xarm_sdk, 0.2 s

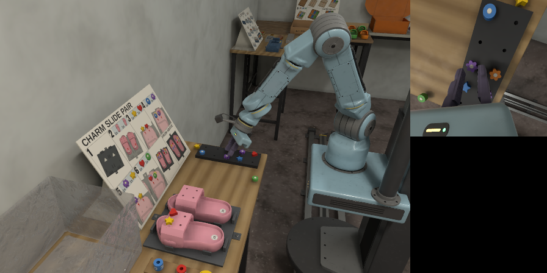R 488 174 43, 43 25 -87, 50 -87 -1, 25. Base. Camera 272 1150 673, 26 -82 -50, -95 -30 0
arm.set_servo_cartesian([487.5, 173.5, 43.1, -179.5, -30.0, 29.6])
arm.set_gripper_position(300)
base.move(0.0, 0.0, 0.0)

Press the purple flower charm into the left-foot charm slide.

arm.set_servo_cartesian([492.0, 177.5, 29.1, -179.5, -30.0, 29.1])
